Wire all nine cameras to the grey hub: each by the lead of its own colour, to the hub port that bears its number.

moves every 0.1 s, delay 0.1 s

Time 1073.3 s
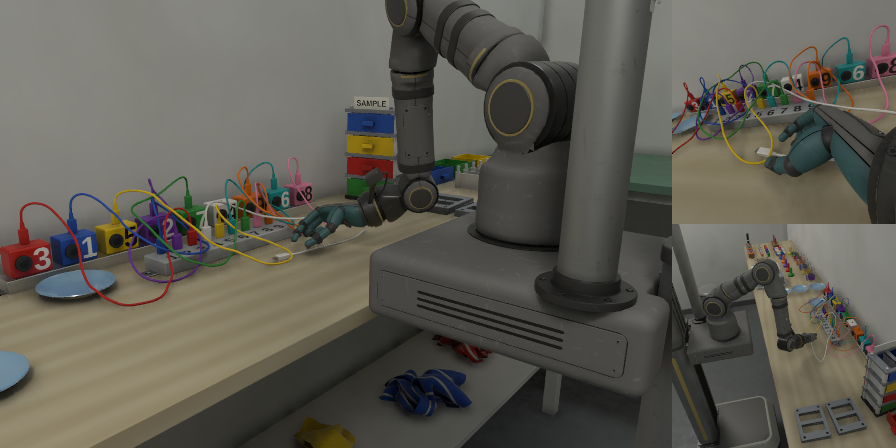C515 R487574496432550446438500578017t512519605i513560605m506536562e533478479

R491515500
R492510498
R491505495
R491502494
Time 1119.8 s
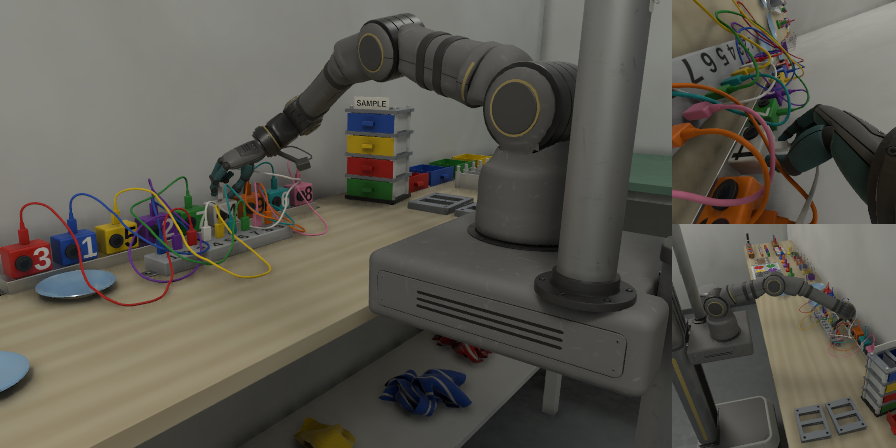C515 R446560532455586522428479434013t514521605i512557605m505536562e523493480

R499487500513490491500t499501500i499499500
R499487500513490491500t499502500i500499500
R499488500511491492500t499502500
R499493500508494495500i500499500
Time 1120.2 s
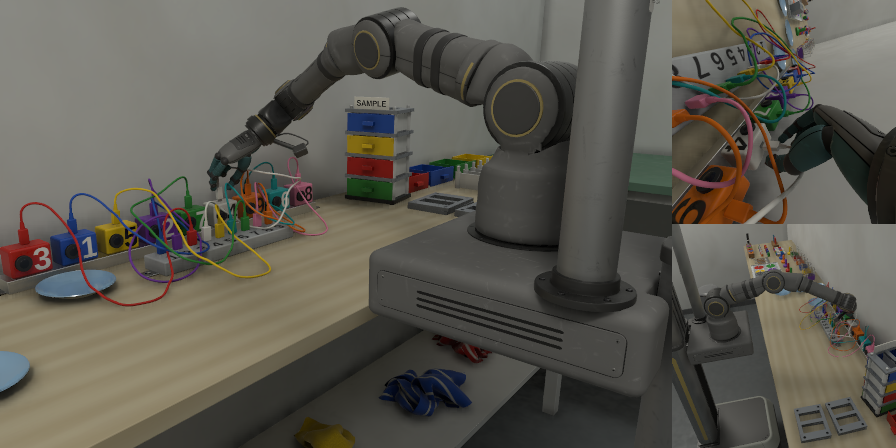C515 R446556532460587529434494425012t513522605i512557605m505536563e521492478

hold
R500498500502499499500
hold
hold
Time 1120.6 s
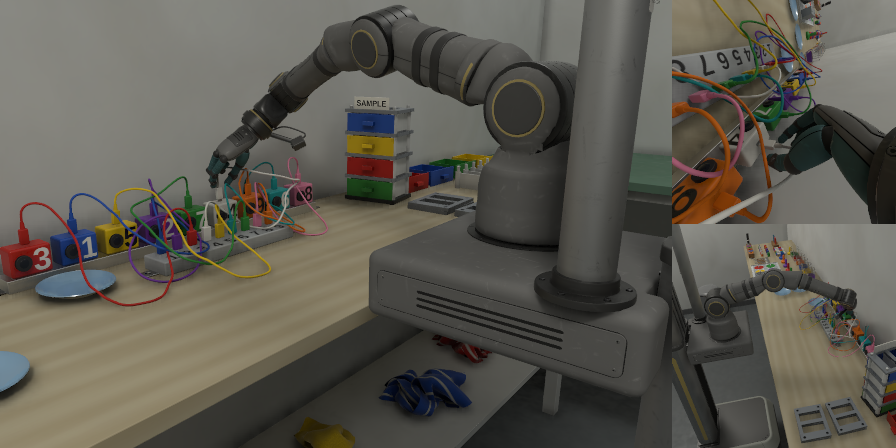C515 R446555532461587532437500423011t513523605i512556605m505536563e520491477

hold
R498499499t500502500i500498500
R495499498t500505500i501496500
hold
Rt499505500i500496500
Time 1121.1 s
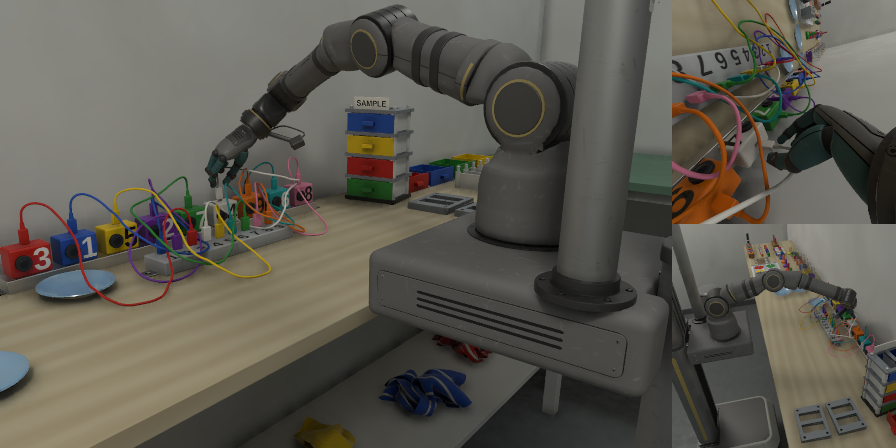C515 R445555532462587532436500423007t513526605i513554605m505536563e520491477

R499500499t500505500i500496500
Rt500505500i500496500
Rt500505500i500496500
R500500500t500505500i500496500
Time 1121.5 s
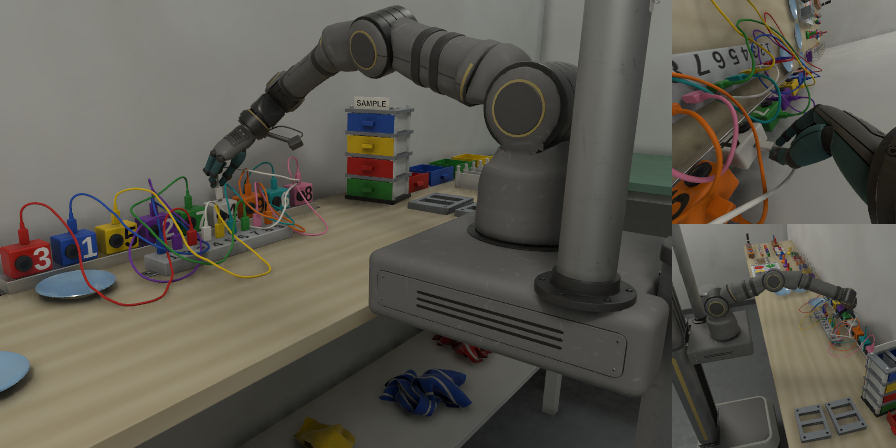C515 R445555532462587532436500423000t513531605i513549605m505536563e520492477

R501501500i501496500
R502501500t501506498i501494498m500500499
R503503499t501512495i502488495m500500497
R503503499499501500500t503521491i504480491
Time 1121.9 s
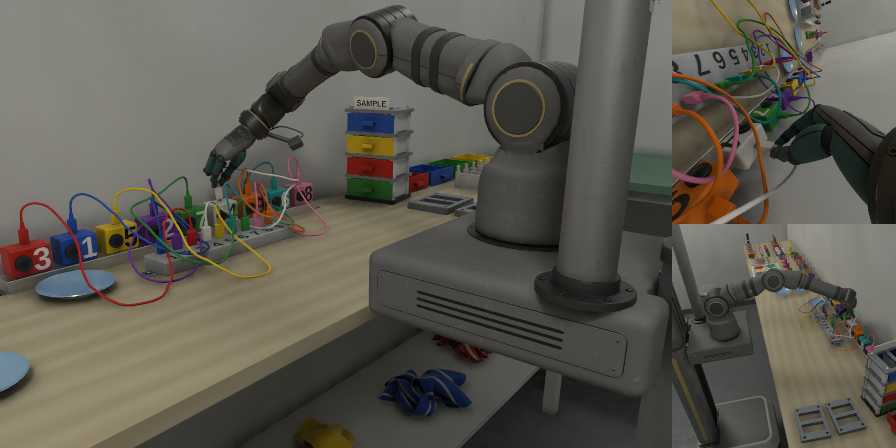C515 R445555532461587532436500423000t512533605i513548606m505536562e520491477

R502504501497504502500t503522491i504479491m500500497
R501505502495508504500m500500497
R502506502493510505500
R504507500493511505500m500500497e508490503
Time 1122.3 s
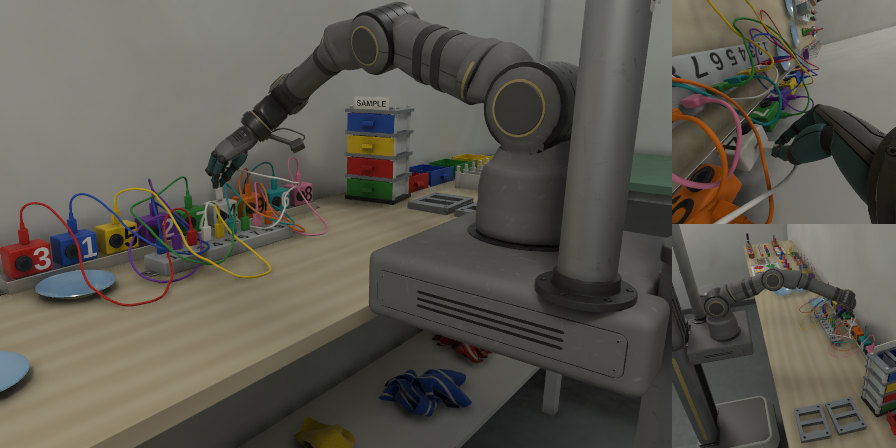C515 R445555532461586531433496426000t511535604i513548606m505537558e520490476

R502508501493510505500e507494504
R500508503494509504500
R500509502495508504500i504478490m500500498
R503509501496507503500
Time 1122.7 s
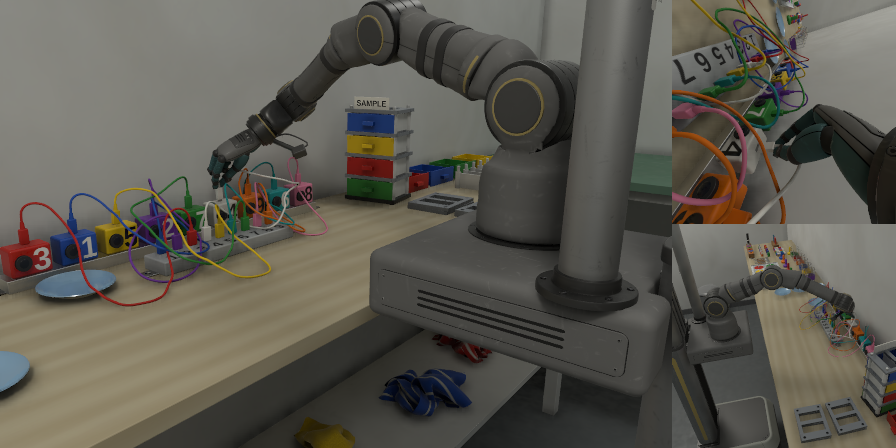C515 R445556532459586529426487434000t510536604i513548606m505537556e522488477

R503509501496505502500
R501508502497504501500m500501498
R500508503
R500506502
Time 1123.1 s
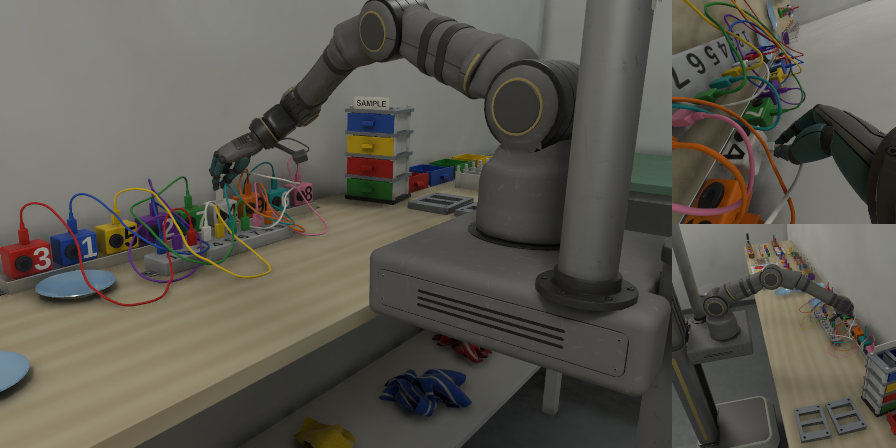C515 R446557531457586528423483438000t509537604i514548606m505537554e523487477

hold
hold
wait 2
R502506502
hold
